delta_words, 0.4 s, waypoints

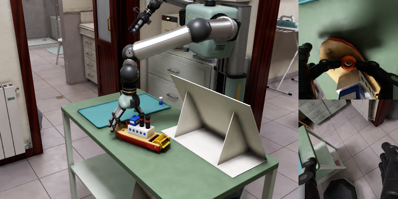R -108 351 2118, -64 73 -24, -14 20 97, 126, tips 0 -75 145, 23 74 147, 0 74 147, -23 74 147. L -86 602 1203, -4 100 0, 94 4 34, 25, tips 0 23 129, 23 -78 145, 0 -20 130, -23 -78 145. Base. Camera 654, 0 37 93, 100 -1 0

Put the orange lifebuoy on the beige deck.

R right 0 tipaway 0 L down 10 close 14t500497498i500500500m500506498r500500500 B500500500
